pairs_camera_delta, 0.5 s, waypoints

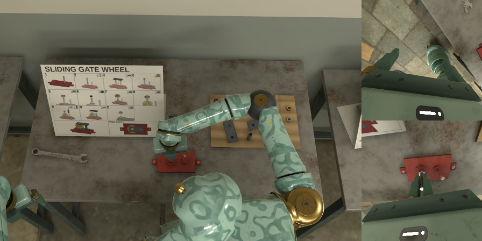R -36 124 1400, 0 44 90, 99 -11 5, 9. L -438 255 1081, 0 44 90, 84 -48 24, 110. Base. Camera 2222, 0 -44 -90

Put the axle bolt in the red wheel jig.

R: position x=+0 y=+1 z=+3 rotation rx=+0.0 ry=-0.1 rz=+0.0 grip=-9 | L: position x=+0 y=+0 z=+0 | base forward=+0 left=+0 turn_left=+0.0
